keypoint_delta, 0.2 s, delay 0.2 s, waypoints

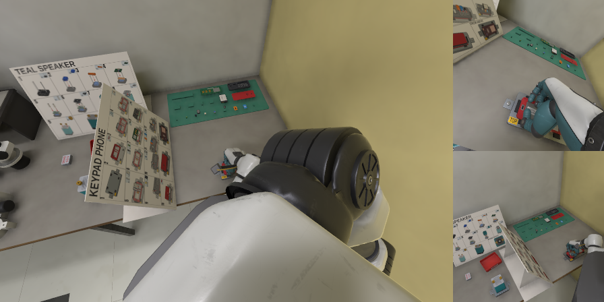R -1 659 305, -22 97 -5, -18 1 98, 6, tips 18 32 107, 18 62 108, 7 43 73, -9 40 65, -21 39 58. Base. Head -50 60. Camera 684, 0 87 50, 100 0 0

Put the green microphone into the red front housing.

R499500500502500496501500505t500500500i500500500m500500499r499500501l501500502 B501500512 E500500
